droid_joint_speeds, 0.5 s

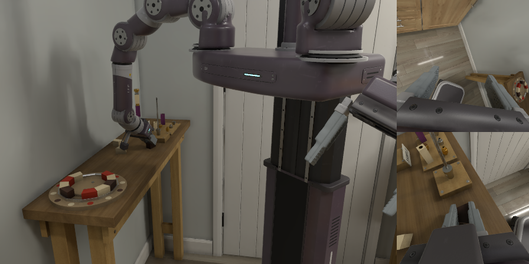R joints 65 84 26 66 89 -47 -6, 69 -592 29, -64 -38 -67, -51 86 0, 24. L joints 69 10 47 116 81 36 50, 270 373 283, 55 -21 -81, 20 -91 37, 94. Torso joints 943. Base. Camera 637 569 463, -55 -78 -30, -82 57 -1

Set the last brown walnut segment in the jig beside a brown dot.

[-0.06, -0.51, 0.33, 0.43, -0.61, -0.04, 0.31, 1.00, 0.00, 0.00, 0.00, 0.00, 0.00, 0.00, 0.00, 0.00, 0.000, 0.000, 0.000, 0.000]
